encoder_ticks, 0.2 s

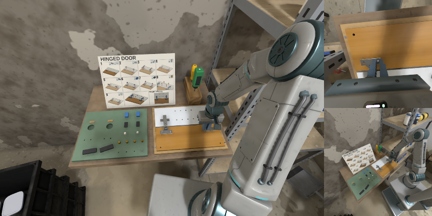R joints 18 29 20 129 -22 26 7, 444 0 24, 0 0 -100, -23 97 0, 8. Torso joints 544. Base. Camera -1 162 687, 63 10 -77, 16 -99 0
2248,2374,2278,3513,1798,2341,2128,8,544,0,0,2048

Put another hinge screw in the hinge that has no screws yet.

2248,2375,2279,3509,1799,2349,2127,20,544,0,0,2048
